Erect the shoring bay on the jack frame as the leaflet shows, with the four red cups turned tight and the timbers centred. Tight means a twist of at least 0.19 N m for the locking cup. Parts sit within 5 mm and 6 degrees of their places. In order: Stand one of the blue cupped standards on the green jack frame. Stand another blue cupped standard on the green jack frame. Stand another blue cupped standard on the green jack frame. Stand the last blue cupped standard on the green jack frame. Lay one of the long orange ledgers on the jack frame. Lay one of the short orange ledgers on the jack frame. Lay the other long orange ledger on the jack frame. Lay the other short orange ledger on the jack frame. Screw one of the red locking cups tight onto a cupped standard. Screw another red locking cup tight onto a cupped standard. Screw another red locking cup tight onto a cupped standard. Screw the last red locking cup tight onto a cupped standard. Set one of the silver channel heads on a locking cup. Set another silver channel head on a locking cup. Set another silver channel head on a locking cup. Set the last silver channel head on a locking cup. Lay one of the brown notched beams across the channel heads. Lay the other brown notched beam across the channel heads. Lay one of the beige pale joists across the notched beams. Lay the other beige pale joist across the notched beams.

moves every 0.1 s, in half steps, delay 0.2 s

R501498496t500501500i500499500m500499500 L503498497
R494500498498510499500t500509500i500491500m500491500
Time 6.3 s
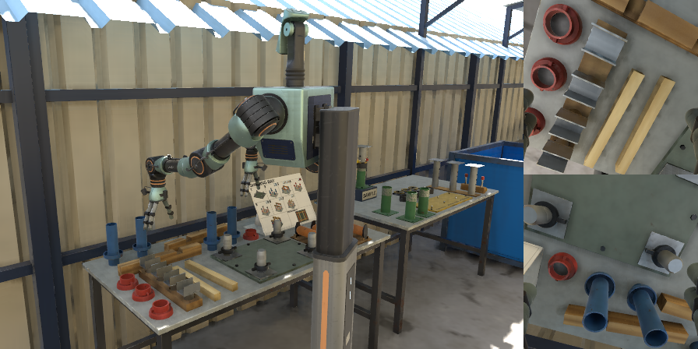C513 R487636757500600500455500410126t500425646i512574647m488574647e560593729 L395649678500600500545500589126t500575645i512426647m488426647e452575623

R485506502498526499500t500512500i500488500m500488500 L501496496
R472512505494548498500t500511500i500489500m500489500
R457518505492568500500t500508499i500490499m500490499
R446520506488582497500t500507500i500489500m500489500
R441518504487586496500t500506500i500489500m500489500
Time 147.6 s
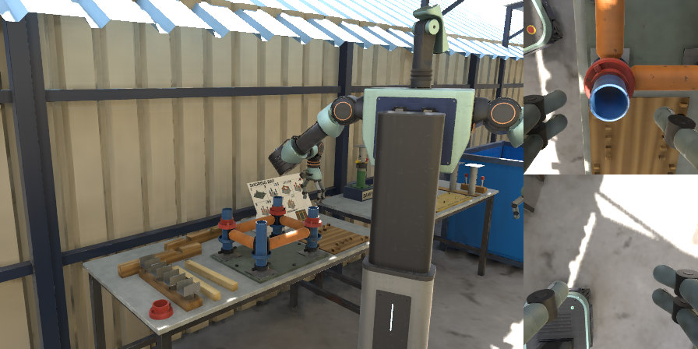C513 R752631642513596526589500455073t500454645i512545647m488545647e737576548 L558641738500600500438500578076t500547646i512454647m488454647e520583668

hold
B495503504
B487509511
B478515519
L489498495 B470521527
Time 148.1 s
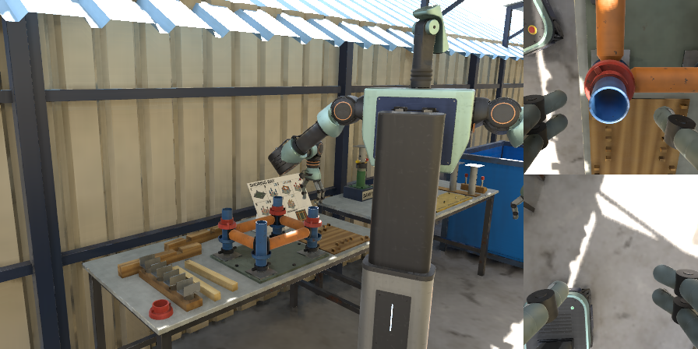C513 R751632643513596526590500456073t500454645i512545647m488545647e737576548 L556641737499600499437500578076t500547646i512454647m488454647e519583668

B461526534
B454531540
B450533543
B447535546
B444536549
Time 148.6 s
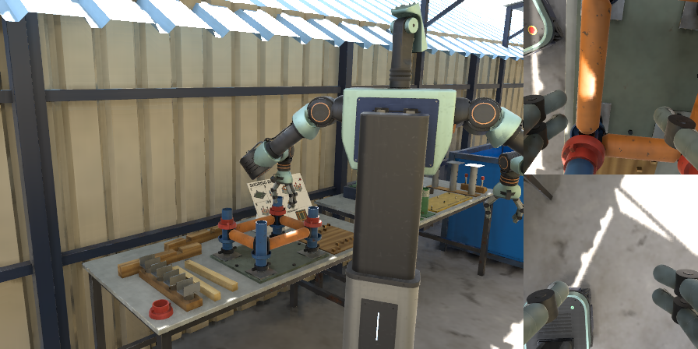C513 R723631646510596528594500467073t500454645i512545647m488545647e723575549 L518641716500600499428500570076t500547646i512454647m488454647e493582646

B444536549
B445535548
B447535547
B451532543
B458528537
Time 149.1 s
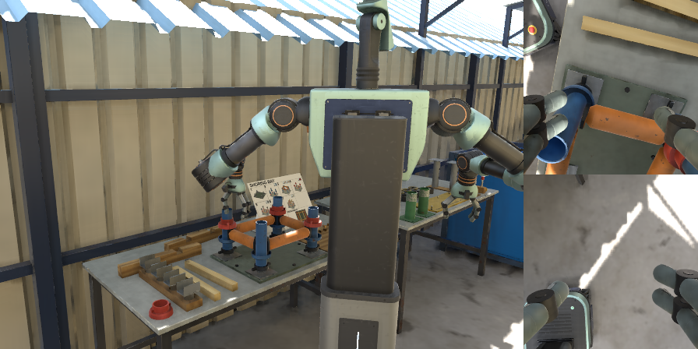C513 R681631645505596529599500484073t500454645i512545647m488545647e699576550 L468641677500600499417501556076t500547646i512454647m488454647e456583604

B464524532
B472519525
B481513517
B490507509
hold
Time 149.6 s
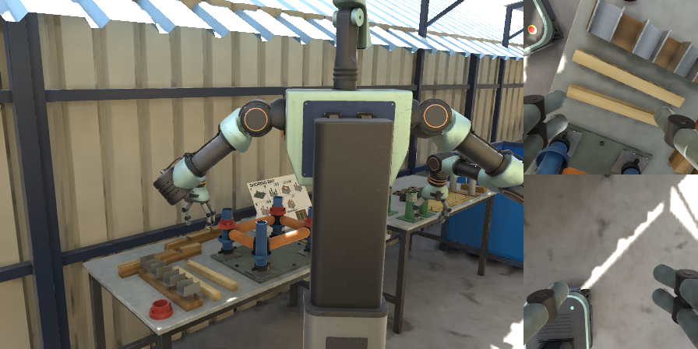C513 R654631639501595530600500496073t500454645i512545647m488545647e682576548 L438641645500600500411501545076t500547646i512454647m488454647e434583569

hold
hold
hold
hold
hold
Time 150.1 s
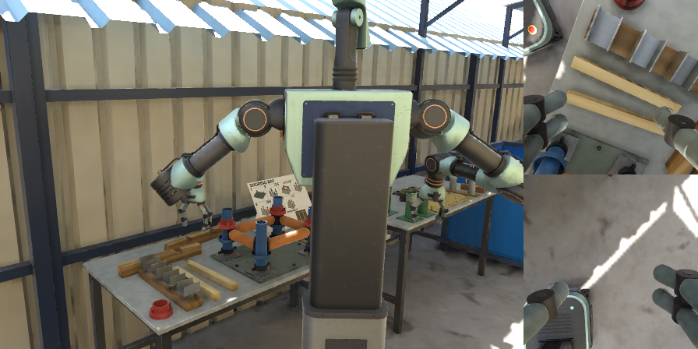C513 R653632640501596529600500497073t500454645i512545647m488545647e680576547 L437641644500600499410500545076t500547646i512454647m488454647e432583564

L488514482500498500500
L476534468500496500500
L461556448500492500500
L447572429500490500500
L441578421502490499500
